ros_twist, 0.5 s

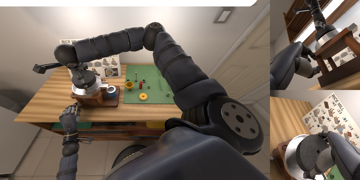R 577 0 192, 0 -1 -100, 100 -3 0, 96, tips 15 -14 121, 21 115 118, 4 115 121, -13 111 119, -28 108 100. L 521 101 69, 89 -42 -17, -16 7 -98, 10, tips 15 -29 124, 15 -64 126, 7 -44 74, -10 -40 66, -21 -40 60. Base. Head -34 52. Camera 115 -41 553, 52 -35 -78, -56 -83 0

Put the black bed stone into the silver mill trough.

right_twist: {linear: {x: 0.003, y: 0.006, z: -0.020}, angular: {x: 0.00, y: 0.00, z: -0.06}}
right_gripper: {position: 0.096}
right_thumb: {thumb_x: 0.000, thumb_y: 0.000, thumb_z: 0.000}
right_index: {index_x: 0.000, index_y: 0.002, index_z: -0.001}
right_middle: {middle_x: 0.000, middle_y: 0.000, middle_z: 0.000}
right_ring: {ring_x: 0.000, ring_y: 0.000, ring_z: 0.000}
right_little: {little_x: 0.000, little_y: 0.000, little_z: 0.000}
left_twist: {linear: {x: 0.000, y: 0.000, z: 0.000}, angular: {x: 0.00, y: 0.00, z: 0.00}}
left_gripper: {position: 0.010}
left_thumb: {thumb_x: 0.000, thumb_y: 0.000, thumb_z: 0.000}
left_index: {index_x: 0.000, index_y: 0.000, index_z: 0.000}
left_middle: {middle_x: 0.000, middle_y: 0.000, middle_z: 0.000}
left_ring: {ring_x: 0.000, ring_y: 0.000, ring_z: 0.000}
left_little: {little_x: 0.000, little_y: 0.000, little_z: 0.000}
cmd_vel: {linear: {x: 0.000, y: 0.000}, angular: {z: 0.000}}
head: {pan: 0.00, tilt: 0.00}
